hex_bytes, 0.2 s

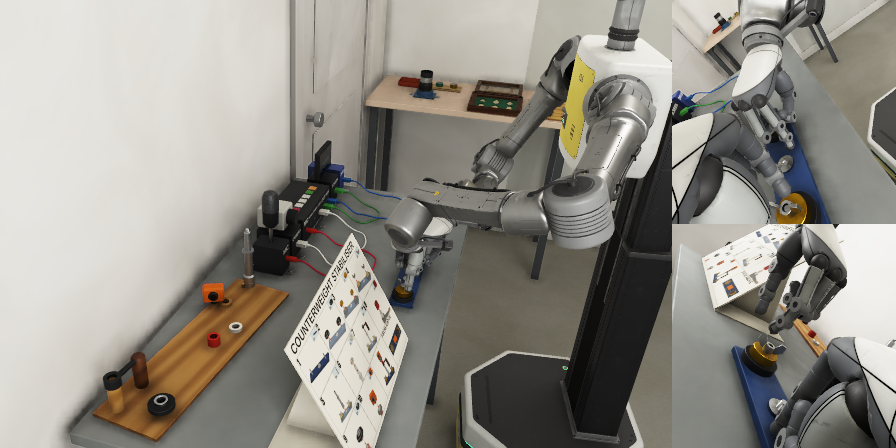R 237 861 1349, -26 94 -23, -72 -35 -60, 0, tips 23 48 87, 18 56 136, 6 47 80, -11 43 71. L 199 806 1226, 0 100 0, -18 0 -98, 21, tips 14 -23 134, 17 -73 134, 7 -47 80, -11 -44 71. Base. Camera 1703, 1 48 88, 100 -3 0

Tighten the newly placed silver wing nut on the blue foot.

800800800800800800FFF80080080080D7FC7FF80080080080080080078374D7EE800800800C6F8008008007FB7D4806800800800800800800800800800
